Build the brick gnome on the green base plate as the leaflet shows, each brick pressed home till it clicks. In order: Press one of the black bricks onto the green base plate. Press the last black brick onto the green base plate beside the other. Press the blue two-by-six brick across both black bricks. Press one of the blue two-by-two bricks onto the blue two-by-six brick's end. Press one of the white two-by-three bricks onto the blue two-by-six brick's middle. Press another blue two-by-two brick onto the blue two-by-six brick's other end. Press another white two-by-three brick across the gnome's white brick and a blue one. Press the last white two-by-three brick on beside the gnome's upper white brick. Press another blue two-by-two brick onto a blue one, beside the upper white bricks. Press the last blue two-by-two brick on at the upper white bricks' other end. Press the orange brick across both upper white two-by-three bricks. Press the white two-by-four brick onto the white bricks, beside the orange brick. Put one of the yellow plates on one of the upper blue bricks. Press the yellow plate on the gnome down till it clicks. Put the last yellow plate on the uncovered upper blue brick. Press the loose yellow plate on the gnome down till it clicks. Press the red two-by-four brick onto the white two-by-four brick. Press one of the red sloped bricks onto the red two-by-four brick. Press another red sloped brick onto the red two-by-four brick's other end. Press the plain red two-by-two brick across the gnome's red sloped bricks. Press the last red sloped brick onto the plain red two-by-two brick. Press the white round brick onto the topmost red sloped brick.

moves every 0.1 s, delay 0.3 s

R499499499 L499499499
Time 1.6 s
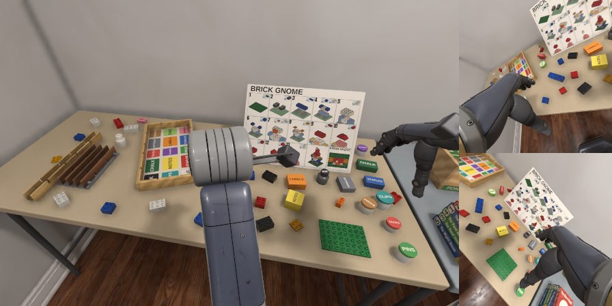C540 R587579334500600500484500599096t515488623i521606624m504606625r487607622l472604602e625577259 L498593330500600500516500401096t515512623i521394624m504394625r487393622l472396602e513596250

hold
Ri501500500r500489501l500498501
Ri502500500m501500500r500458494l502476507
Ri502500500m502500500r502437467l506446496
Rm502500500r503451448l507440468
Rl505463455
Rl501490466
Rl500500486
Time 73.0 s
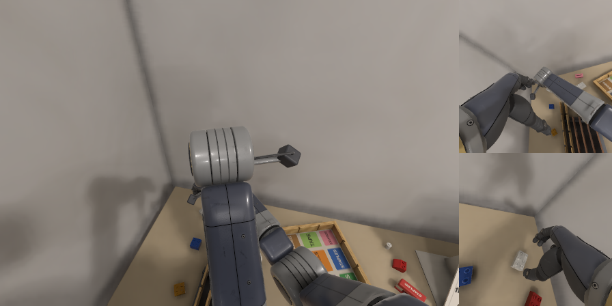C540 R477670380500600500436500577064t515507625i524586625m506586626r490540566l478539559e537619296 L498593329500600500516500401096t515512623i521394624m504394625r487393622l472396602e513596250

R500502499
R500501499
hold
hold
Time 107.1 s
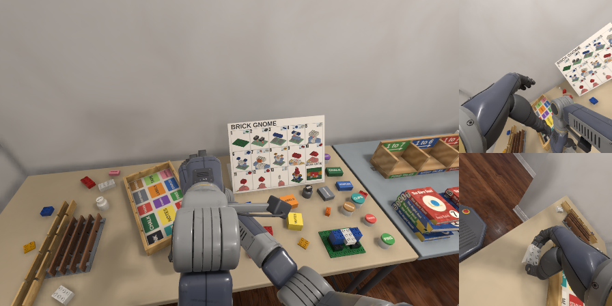C540 R473674331500600500410500456043t515518624i524575625m506575625r490542556l478542551e541625288 L492590331493590543515543411096t515512623i521394624m504394625r487393622l472396602e498617239

R541495505500518500500
R540495504500518500500
R539495504500518499500
R537495504500518499500
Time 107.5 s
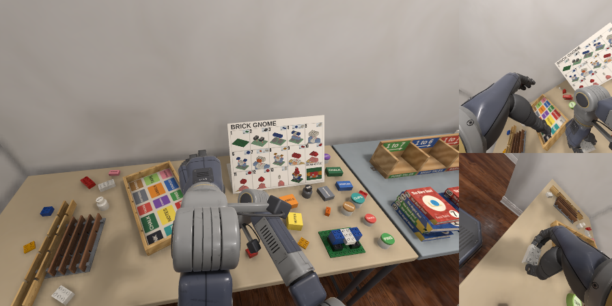C540 R493671334499600500402499482043t515518624i524575625m506575625r490543556l478542551e550631276 L492590331493590543515543411096t515512623i521394624m504394625r487393622l472396602e498617239

R536495504500518499500
R536496504500518500500
R536496504500518500500
R536495505500518499500
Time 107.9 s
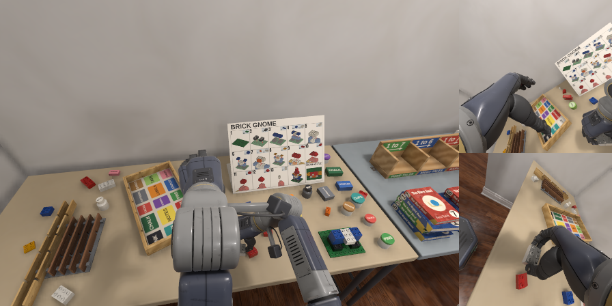C540 R510669336499600500400499510043t515518624i524575625m506575625r490543556l478542551e553634266 L492590331493590543515543411096t515512623i521394624m504394625r487393622l472396602e498617239

R535495505500518499500
R535495504500518500500
R535495504500518500500
R536496504500518499500
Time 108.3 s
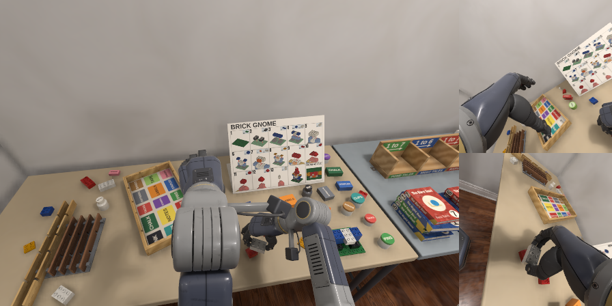C540 R526667339500600500407500537043t515518624i524575625m506575625r490543556l478542551e554635260 L492590331493590543515543411096t515512623i521394624m504394625r487393622l472396602e498617239

R536495504500518499500
R537495504500518500500
R537495504500518500500
R538495504500518500500
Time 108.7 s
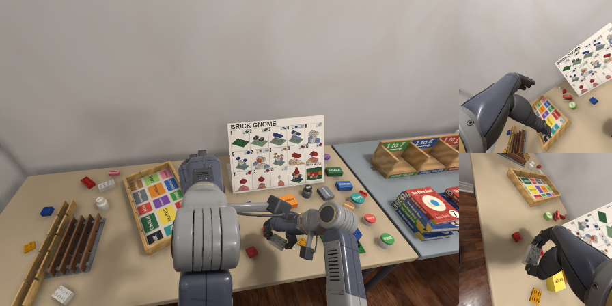C540 R542665341500600500421500561043t515518624i524575625m506575625r490543556l478542551e553636256 L492590331493590543515543411096t515512623i521394624m504394625r487393622l472396602e498617239

R539494505500518499500
R541494505500518499500
R542494505500518500500
R545495505500518500500
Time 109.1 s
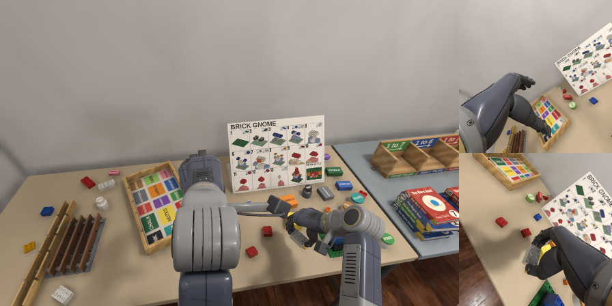C540 R559663343499600500440499580043t515518624i524575625m506575625r490543556l478542551e553636256 L492590331493590543515543411096t515512623i521394624m504394625r487393622l472396602e498617239

R547495506500518499500
R546497506500516499500
R542499505500514500500
R533502503500510500500
